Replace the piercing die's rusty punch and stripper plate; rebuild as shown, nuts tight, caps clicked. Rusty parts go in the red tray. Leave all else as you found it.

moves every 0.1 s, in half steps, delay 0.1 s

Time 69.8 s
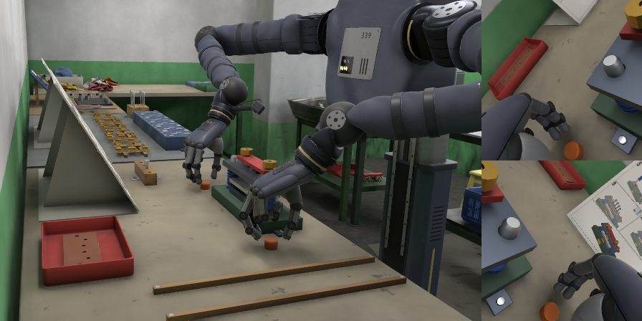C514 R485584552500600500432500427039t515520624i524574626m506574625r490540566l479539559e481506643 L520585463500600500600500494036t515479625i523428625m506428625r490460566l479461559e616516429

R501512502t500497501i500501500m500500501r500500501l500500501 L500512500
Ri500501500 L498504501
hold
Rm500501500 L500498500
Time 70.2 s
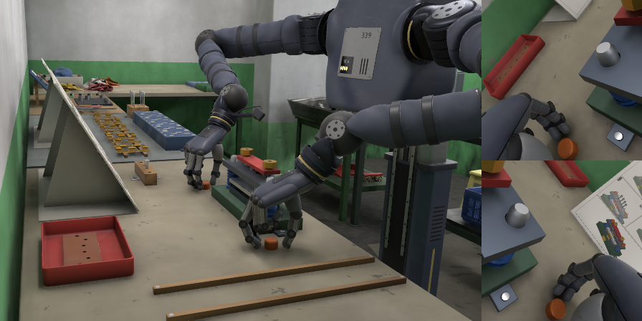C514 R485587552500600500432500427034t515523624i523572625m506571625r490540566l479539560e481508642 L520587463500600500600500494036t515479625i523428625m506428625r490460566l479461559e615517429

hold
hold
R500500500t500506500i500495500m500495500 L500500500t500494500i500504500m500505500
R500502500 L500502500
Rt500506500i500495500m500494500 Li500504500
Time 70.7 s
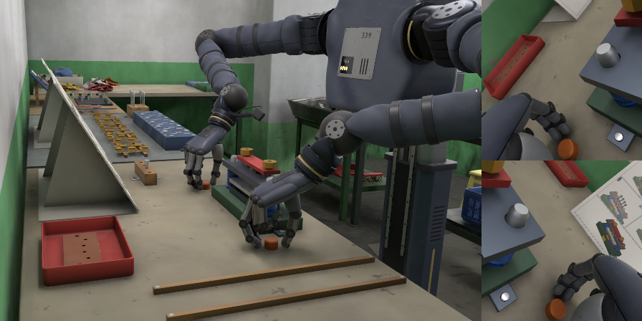C514 R485587552499600500432499427031t515524625i524570625m506570626r490540566l478539560e482508642 L520587463500600500600500494031t515476625i524430625m506431625r490460566l479461559e615517429

Rt500505500i500495500m500494500 Lt500495500i500504500m500505500
R500500500t500505500i500495500m500494500 Lt500496500i500504500
R499500498t500505500i500495500m500494500 Lt500496500i500504500m500505500
Rt500500499i500495500m500499500 Lt500498500i500504500m500502500
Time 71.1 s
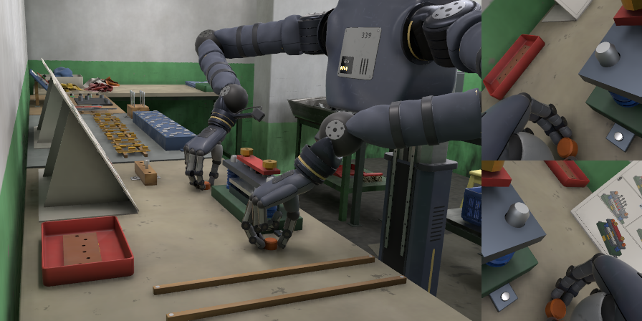C514 R485588552499600500432499427020t515529625i524564626m506563626r490540566l478539560e481508642 L520588463500600500600500494020t515471625i523435625m506436625r490460566l479461559e615518429

Rt500507498i500498499m500497498l500500499 Lt500501500i500504500m500499500
Rt501515496i499496498m500494497r500500497l501500497 Lt500496499i500501500m500502499
Rt502520494i499494497m499492496 Lt501487497i499503499m500506498r500500498l500500499
Rt502515495i499494498m499493497r500500497l501501497 Lt501483495i499505498m500508497r500500497l500500497
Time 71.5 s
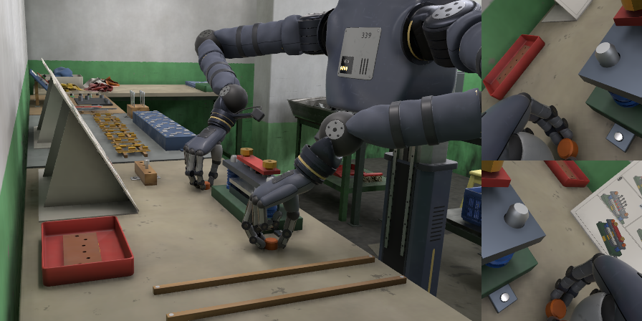C514 R485588552499600500432499427017t515531624i524563625m507562625r490540565l479539558e481508642 L520588463500600500600500494019t515470625i524436625m506437625r490460566l479461559e615518429

R501498502t501514496r500500497l501500497 L502498499t501487496i499505498m500506498r500500497
R501484502t501513496r500500497l500500498 L502484499t501487496i499506498m500507498r500500497l501500497
R502464499r500500497l500500498e498476504 L501464502m499507497r500500497
R504440495e497464502 L500442507r500500497l501499498
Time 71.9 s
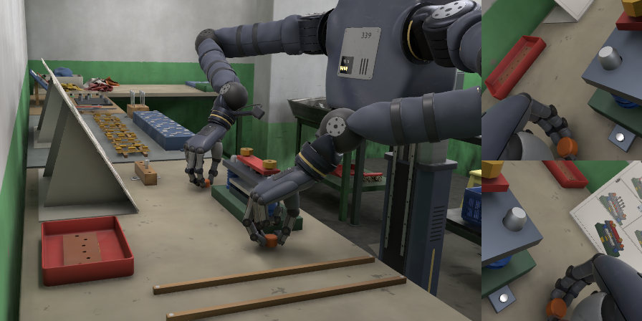C514 R485585552499600500432499427016t515531624i524563625m506562625r490540561l479539555e482507643 L520585463500600500600500494017t515468624i524436625m507437625r490460562l479461556e616517429

R510424490r500501497l500501498e496458498 L499424516r500500497l500500498
R521418481 L499416530
R530418470 L501418543t501486496i499507498r500499497l500500498
R535422463t501514496i499493498r499501498l500501498 L499424552499500498500t501485495m500507497l500499498
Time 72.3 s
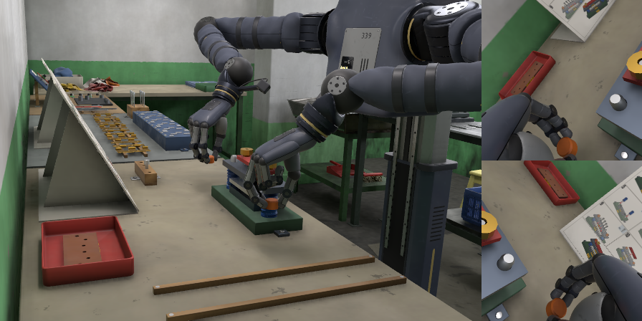C514 R488568548499600499432499427016t515531624i524563625m506562625r491541558l479540553e480499642 L520568468499600500600501494016t515468624i523436625m506437625r490460559l479461554e616512428

R541428457t501516495i498492498m500492497e481458440 L498428557t501483495i499508498m500508497
R545440452502502499500t501517494i498491497m500491496e479458424 L498438564t501481493i499509497m500509496r500499499l500499499
R548456450t502519494i498490497m500490496r500502499e483470415 L501456568l500499499
R539492458e486494430 L500492556r499499499
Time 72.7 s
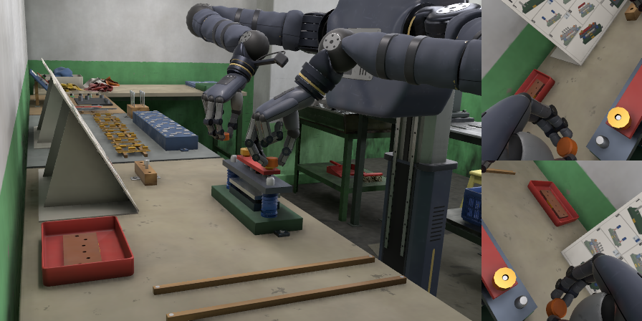C514 R498554539500600500431500427016t515532624i523563625m506562625r490541556l478541551e476490629 L520554481500600499600500494016t515468624i524437625m506437625r490459557l478459552e608511427

R525526473e490518451 L499526537t502482494r499499499l500499499
R511540488e493526476 L499540520t502485495i499507498m500508497r500498499
R502536496e498524487 L500538507t501488497i499506499m500506498
R501522502e499514498 L500524500r500499500
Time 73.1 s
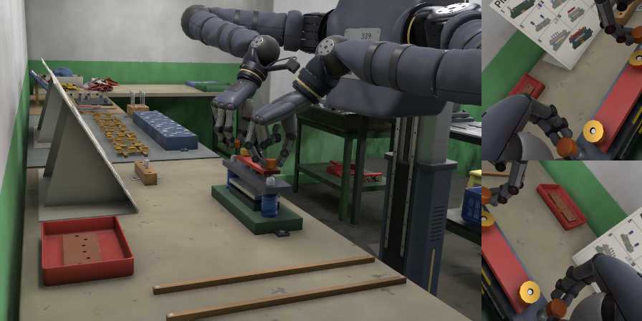C514 R502559533500600500431500427016t515531624i523562625m506562625r490543556l478541551e474492617 L520559488500600500600500494016t515468624i524437625m506437625r490457556l478458551e601514428

R501508502
L502500499t501487496i499506498
hold
R500500500
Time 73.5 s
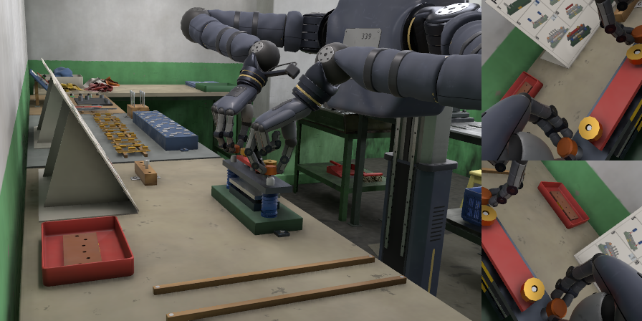C514 R502561533500600500431500428016t515531624i523562625m506562625r490543556l478541551e474494617 L521561488500600500600500494016t515468624i524437625m506437625r490457556l478458550e602516429

R501504502496500501500 L502506499504500502500
R503508501493500500500 L503512498508500504500
R501510502496500501500 L503512498
R501510502 L502512499
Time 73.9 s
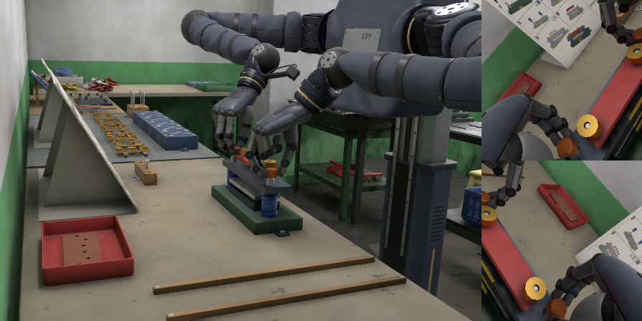C514 R502562533500600497431498428016t515531624i523562625m506562625r490543556l478541551e474496618 L521562488498600503600502494016t515468624i524437625m506437625r490457556l478458550e604516428

R501510502 L498514501
R498508501 L498514501
L500512500
R500502500 L502512499e500496500
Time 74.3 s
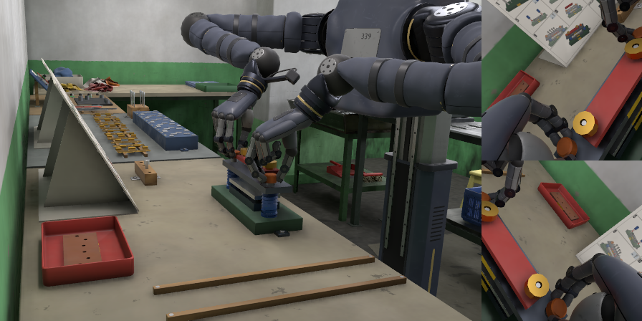C514 R502564534499600497431497428016t515531624i523562625m506562625r490543556l478541551e474497618 L521565488498600503600502494016t515468624i524437625m506437625r490457556l478458550e605517429

L502512499t502485495i499507497m500507497
Lt502483495i498508498m500508497
Lt502481494i498509498m500509497
Li498509498
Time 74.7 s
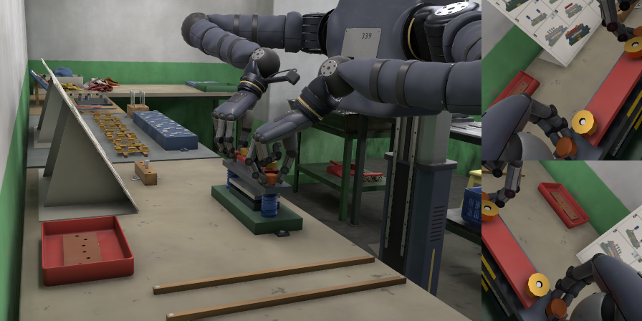C514 R502564534499600497431497428016t515532624i523563625m506562625r490543556l478541551e474498618 L521566488498600503600502494016t515468624i523437625m506438624r490457556l478458550e605516429

Lt501486496i499507498m500506498
R500504500 L500510500t500495499i500502499m500502499
R500510500 Lt500501500i500499500m500499500
R499514498 Lt500502500i500497500m500498500
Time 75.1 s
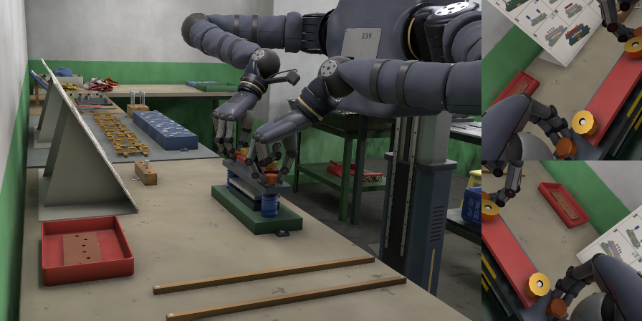C514 R503564534499600497431497428016t515532624i523563625m506562625r490543556l478541551e474498618 L521566488498600503600503494017t515469624i524437625m506438624r490457556l478458550e605517429

R500512500 Lt500503500i500496500m500497500
R500512500500500500500 Lt500504500i500496500m500496500
L502504499t500510500i500494500m500491500r500502503l500501504
L502486499t500512500m500493500r500501503l500501503
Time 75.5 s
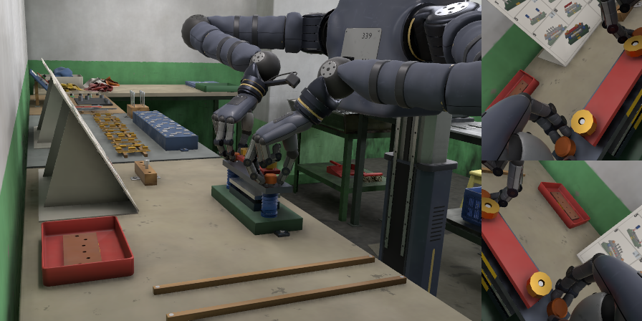C514 R502565533499600496431496428016t515531624i523562625m506562625r490543556l478541551e474499618 L521566488498600503600502494023t515470624i524432625m506433624r490457556l478458551e605517429

L502464499t500512500m500496500r500502506l501502505
L499456503500508500500t500503501m500499501r500501504l501501502
L499462506500522500500t500498501l501502503
L500476507499544498500t500497500r500500502l501501503
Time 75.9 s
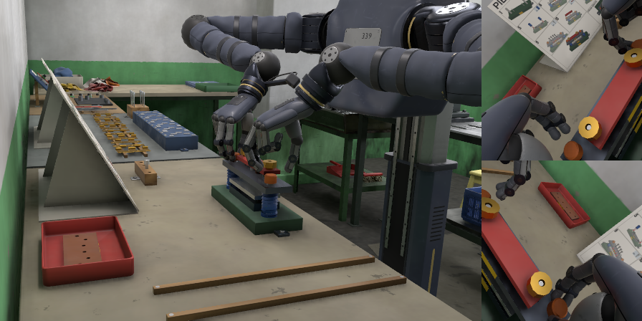C514 R502565534499600496431496428016t515531624i523562625m506562625r490543556l478541551e474499618 L521559488498600503599502489039t515482624i524428625m506427625r490459562l478460555e605514428

L500486507497566499500r500500502
L500490510498576501500r500500502
L502492513498578501500r500500502l500500501
L502494513498578501500l500500501
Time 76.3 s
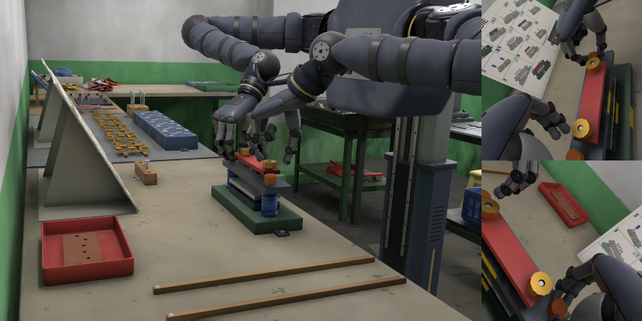C514 R502565533499600496431496428016t515531624i523562625m506562625r490543556l478541551e474499618 L522556490500600501582501443036t515479624i524428625m506427625r490459564l479461558e605510427

L501494512497574499500
L500494510499560498500r500501501
L500496507500544500500
L501500504500522500500
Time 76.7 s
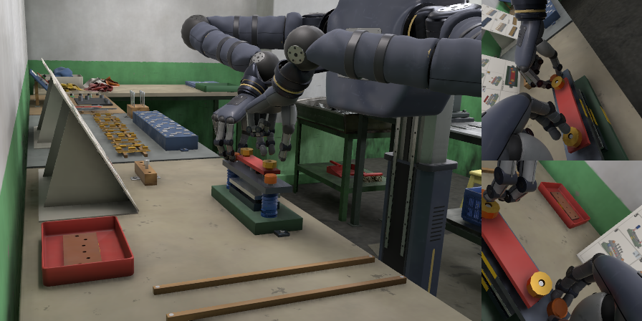C514 R502565533499600496431496428016t515531624i523562625m506562625r490543556l478541551e474499618 L522554493500600500544500410036t515479624i524428625m506427625r490460566l479461559e597511428

L500502500500506500500
L500502500
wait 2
L499500498
L498500497
hold
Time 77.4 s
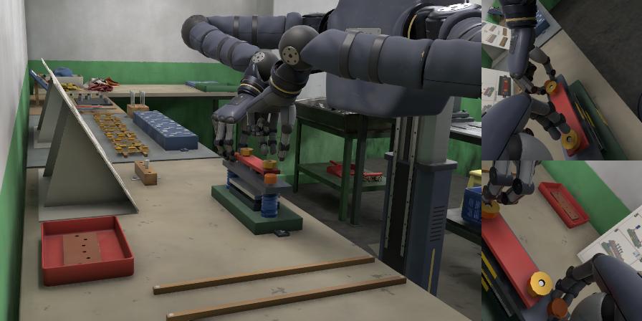C514 R502565533499600496431496428016t515531624i523562625m506562625r490543556l478541551e474499618 L522554494500600500539500408036t515479624i524428625m506427625r490460566l479461559e595512428

hold
hold
Rt501510498i499495499m500496499 L500502500500518500500
R500510500t500499500i500499500m500499500 L498502501500536500500e472500505
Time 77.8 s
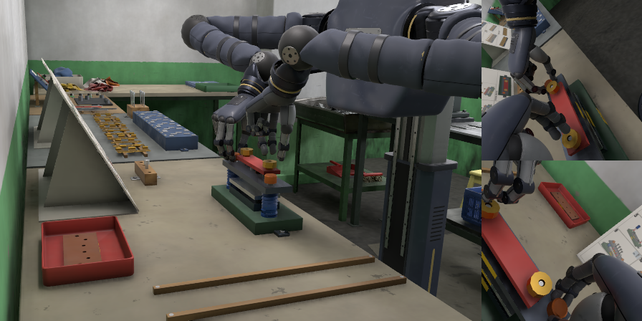C514 R502565533499600496431496428016t515531624i523562625m506562625r490543556l478541551e474499618 L522554493500600500537500407036t515479624i524428625m506427625r490460566l479461559e595511428

Rt500499500i500501500m500501500 L495500503500552500500
Rt500498500i500503500m500503500 L495500506500564500500
R501508502t500497500i500504500m500504500 L494500509500570500500
R501504502t500492500i500508500m500509500r500499502l500499501 L496500508499572498500
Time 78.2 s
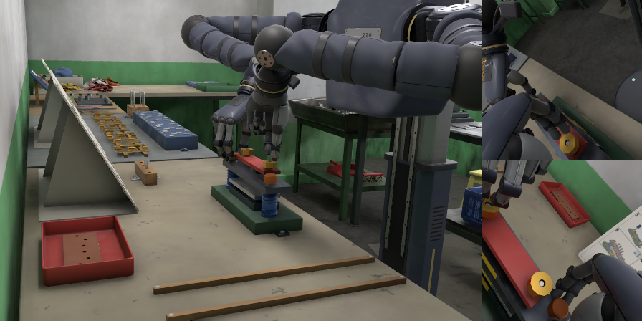C514 R502566533499600496431497428020t515529624i523564625m506564625r490543556l478541551e474499618 L522554494500600500495500400036t515479624i524428625m506427625r490460566l479461559e586513431

R501486502t500490500r500497503l501497503 L496500508499572498500e431498526
R500464500t500489500r500498506l501498505 L496500508500572500500e434496528
R500448500t500496500i500502500r500499504 L498500508500572500500e437496532
R503446498500504500500t500501500 L498500508498572501500
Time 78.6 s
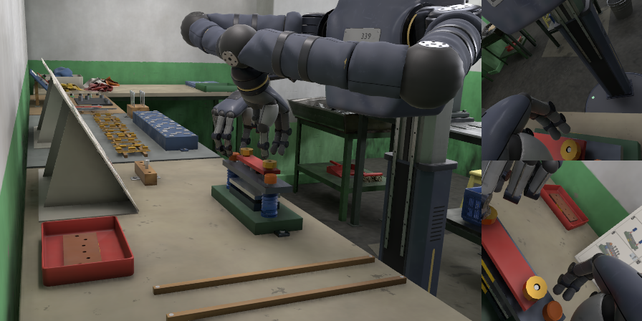C514 R502561533499600497431497428038t515519624i523571625m506572625r490540561l479539555e474497618 L521554496500600501443500418036t515479624i524428625m506427625r490460566l479461559e571513437

R513460486502520499500r500500502l500500502e499472452 L497502507498568501500e446484530
R522480475503538498500e498484406 L496504505500560500500e453460523
R526494467504548499500r500500502l500500502e504500386 L498512501499542498500e468466517
R526504467504548499500r500500502e510512388 L501520502499522498500e481480511
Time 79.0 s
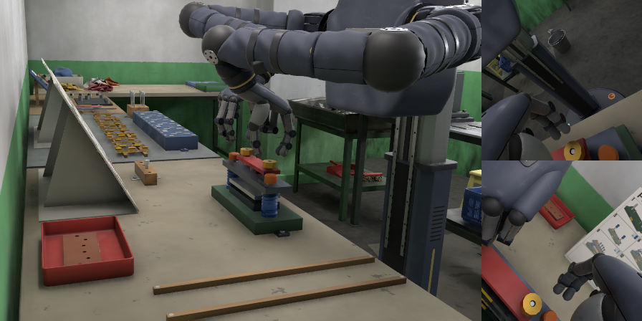C514 R506554530500600498418498443036t515521624i523572625m506572625r490540563l479539557e474491609 L520555498500600500411500454036t515479624i524428625m506427625r490460566l479461559e560509443

R520516476503532498500r500500502l500500502e512520426 L501526502500510500500e492490506
R509526489502514499500r500500502e506518459 L499526503e496488501
R502530499 L499518503e497494502
R501528502 Le500500500
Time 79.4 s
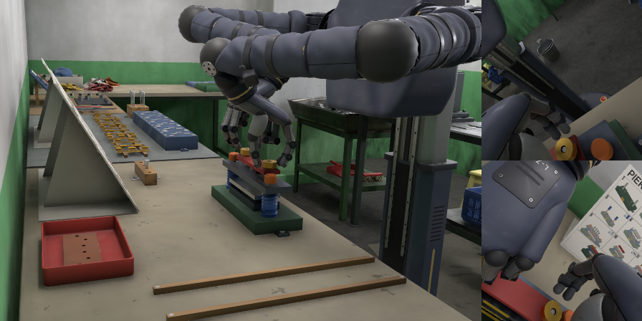C514 R509558526500600500408500461036t515521624i523572625m506572625r490540565l478539559e475494592 L520561498500600500408500461036t515479624i524428625m506427625r490460566l479461559e557505445

R500518500 L500500500
hold
hold
hold
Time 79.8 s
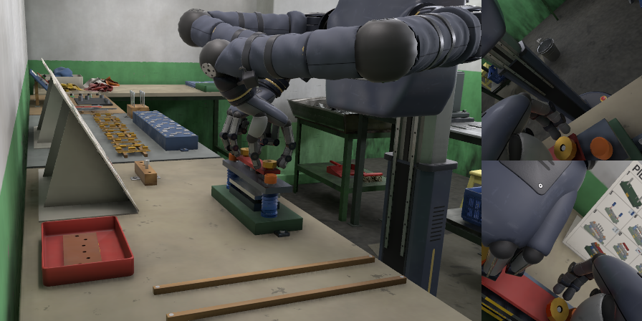C514 R509561526500600500408500460036t515521624i523572625m506572625r490540566l478539559e475496591 L520561498500600500408500461036t515479624i524428625m506427625r490460566l479461559e557505445

hold
hold
R502500499
L501500502
hold
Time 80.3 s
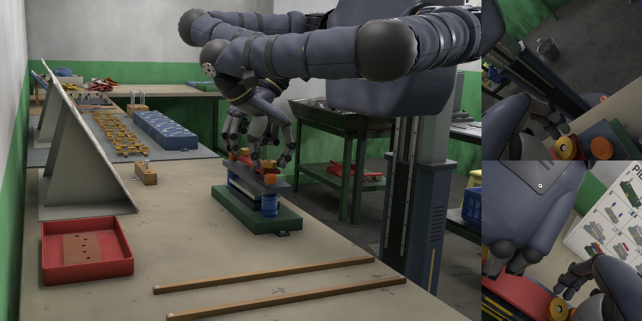C514 R509561526500600500408500460036t515521624i523572625m506572625r490540566l478539559e475496591 L520561498500600500408500461036t515479624i524428625m506427625r490460566l479461559e557505445

hold
hold
R499500503500498500500t500504500i500496500m500495500 L500500500500498500500t500496500i500504500m500505500
R501500502500496500500 L500500500500496500500
Rt500504500i500496500m500495500 L500500500500496500500t500496501m500505500
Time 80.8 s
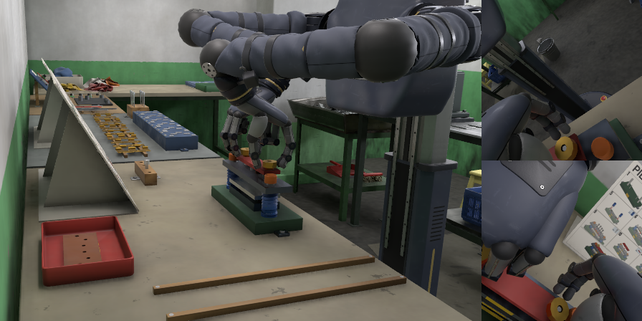C514 R509561526500600500408500460035t515522624i523571625m506571625r490540566l478539559e475496591 L520561498500600500408500460035t515478624i524429625m506428625r490460566l479461559e557505445

Rt500504500i500496500m500495500 Lt500496500i500503500m500505500
Ri500496500m500495500 Lt500496500i500503501m500505500
R500500500500498500500t500504500i500495500m500495500 L500500500500498500500t500495500i500503501m500505500
R500500500500494500500t500499500i500495500m501500500 L500500500500494500500t499500500i500505500m500501500
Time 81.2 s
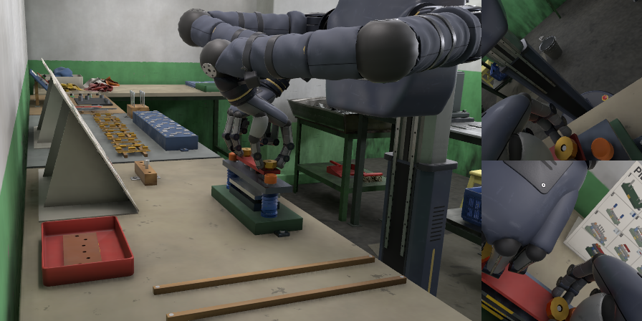C514 R509561526500600500409500459024t515527624i523566625m506565625r490540566l478539559e475496591 L520561498500600500409500459024t515474624i524434625m506435626r490460566l479461559e557505445

R500500500500490500500t500501500i501500500m500499500 L500500500500490500500i500507500
R500500500500484500500t501516496i499494498m500492497r500500499l501500499 L500500500500484500500t500497499i500502499m500502499
R500500500500472500500t503530489i498487495m499485494r500500497l501500497 L500500500500472500500t502481495i499507497m500509496r500499499l500499499
R500500500500444500500t504535485i497483494m499483492 L500500500500444500500t504467487i497514494m499516492r500500497l500499498e540500473
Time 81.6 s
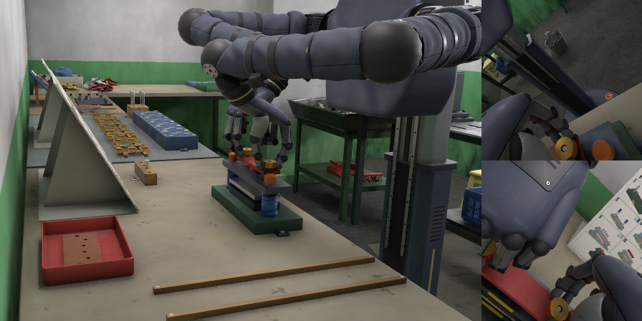C514 R509561526500600500412500452021t515528624i524564625m506564625r490540566l478539559e475496594 L520561498500600500413500452022t515474625i524437626m506435626r490460566l479461559e558506444

R500500500500418500500r500500497l501500497 L500500500500420500500t504467486i497516494m499518492l501500497
R502500499499408498500t502538482i497480492m500483491r500500497l501501497e498472592 L500500500501408502500t505467486r500500497l501499497e569498459
R503498498499406498500t499538482i497478492 L501500502501406502500t504472489i498514495m500516493r500500497
R504498499499412498500i497478491r500500497l500500498 L500500500500414500500t503470488i498515495m500517493r500500497l500500498
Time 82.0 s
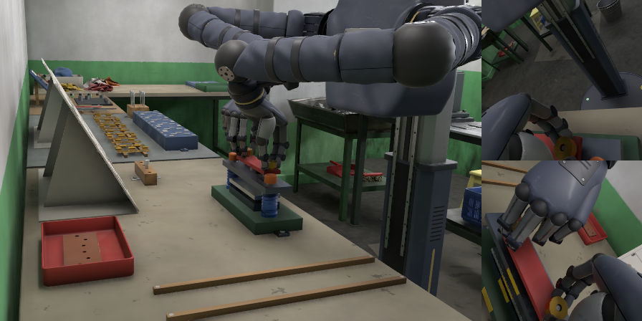C514 R509561526500600501450501413017t520530624i523564625m506560624r490540562l479539555e474491610 L520561498500600500451500413018t515470624i523438625m506436625r490460563l479461556e570506436

R504500499499420498500t498539481m498484492l500500498e510444525 L499500498500422500500t502472489i498514495m499515493r500500497l500500498
R506500501499430498500r500501497 L498500501501430502500t503470488i497515495m499517493l500500498
R503500501499442498500e511440488 L500500500501442502500t503466485i497517493m499519491r500499497l500499498
R500500500499452498500i497479492m500482491l500501499 L500500500500452500500t503469487i497515494m499517492l500499498
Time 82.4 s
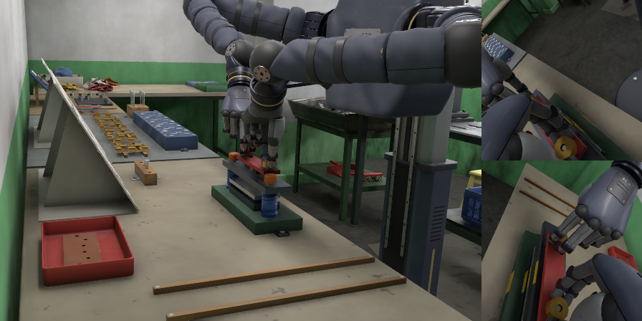C514 R509561526500600501509501400018t515530624i523563625m505562625r490540558l479540553e476480617 L520561498500600500510500400018t516470624i524438625m506437625r490460559l479460554e584505430

R497500499498454501500r499501498e499502496 L498500501500454500500t503472489i498514495m498516493
R499500498498450501500e487560514 L500500500500450500500t503470488i497514495r499499499l500499499e529484492
R500500500500440500500e483600517 L499500498500442500500t503471488i498513495l500499499
R500500500500434500500r500501499l500501499e487602499 L499500498500436500500r500499499
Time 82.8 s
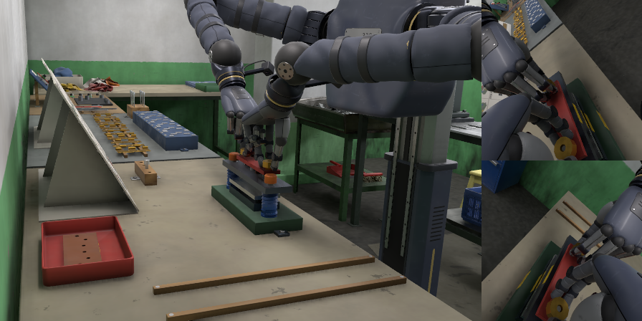C514 R509561526500600500545500411018t514530624i523563625m506562625r490542556l479541552e475481616 L520561498500600500546500411018t516470624i524438625m505437625r490459557l478459552e591503428

R500500500500428500500 L499500498500430500500r500499499e522512497
R502500499500424500500 L500500500500424500500e516552501
R500500500500432500500 L499500498500432500500t503468487i497515495m501516493r500499499e508564504
R499498498499460498500 L498500497500460500500t503465484i497517493m500518491
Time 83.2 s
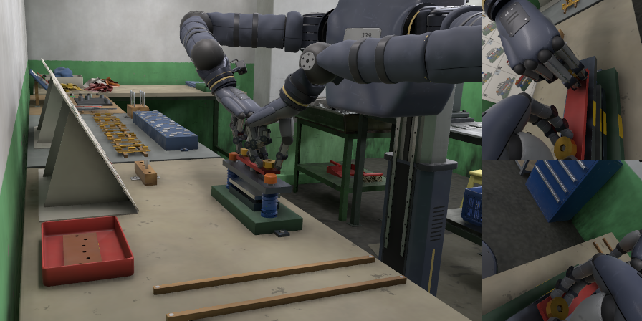C514 R509561526500600500584500446018t514530624i523563625m506562625r490543556l478542551e473497612 L520561498500600500584500446018t516470624i524438625m505437625r490458556l478458551e596506428

L499500498t503463483i497518493m500520491
R502500499 L500500500498498501500t503465484i497517493m499519491
R502500499501500502500 Lt504461481i496519492m499520490
hold
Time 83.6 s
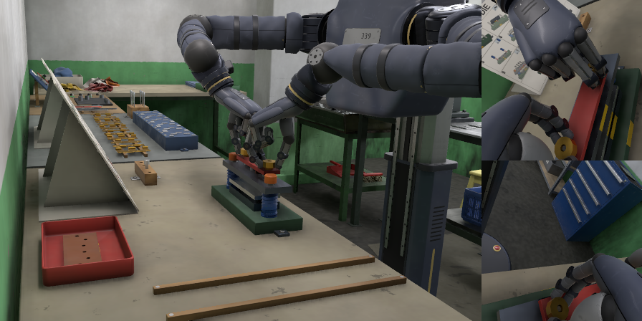C514 R509561526501600500593499462018t514530624i523563625m506562625r490543556l478542551e473499608 L520561498500600500593500462017t516470624i525439625m507437625r490457556l478458551e596510428

R500500500500502500500t503527490i498486495m499487495 Lt502473490i498513496m501514494
R500498500500506500500t501507498i500497499m500497499 L499498498500504500500t500494498i501503499m503504498
R500498500500512500500t500499500i500501500m500501500 L499498498500512500500t500501500i501500500m503498501
R500500500500522500500t500498500i500502500m501502500 L500500500500524500500t499502500i500498500m501497500
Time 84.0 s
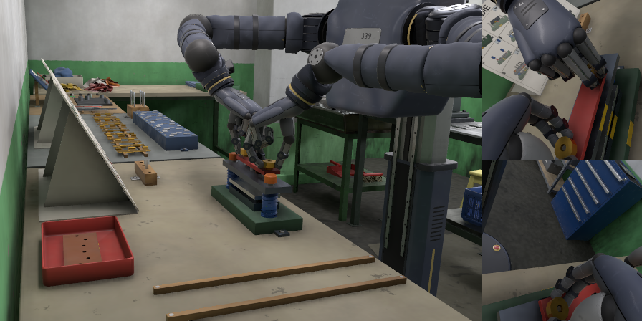C514 R509561526501600500592500460019t514529624i524563625m506562625r490543556l478542551e473499609 L520561498500600500592500461018t516471624i524438625m504437625r490457556l478458551e596510428

R500500500500538500500t500497500i499503500m500503500 L503500501500538500500t499503500i500497500m501496500
R500500500501560502500t500496500i500505500m500505500r500500501l500500501 L500500500499560498500t499504500i500495500m501494500r500500501l500500501
R501500502500572500500t501496500i500505500r500500503l500499504e504462541 L500500500499574498500t499504500i499494500r500501504l500502504
R501498502498570501500t501498500i500503500m500503500r500499503l500499503 L498498501502570499500t499502500i499496500l500501503
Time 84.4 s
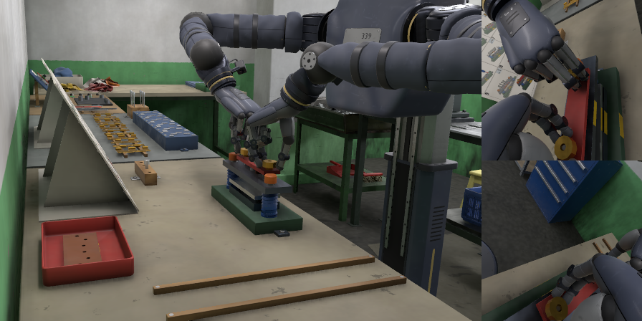C514 R509561526500600501576501435027t513525624i523567625m506566626r490543556l478542551e474496615 L520561498500600499576499435026t516475624i525434625m506433626r490457556l478458551e596508428

R498500501500564500500i500501500r500498506l501498505e506440515 L500500500503564501500r500502506l501502505
R487500502499546498500r500500504l500500503 L491500504501548502500r500500504l500500503
R463498506499522498500t501501500r500500504l500500503 L469500512500522500500r500500504l500500503
R469500514r500500502l500500502 L474500515r500500502l500500502
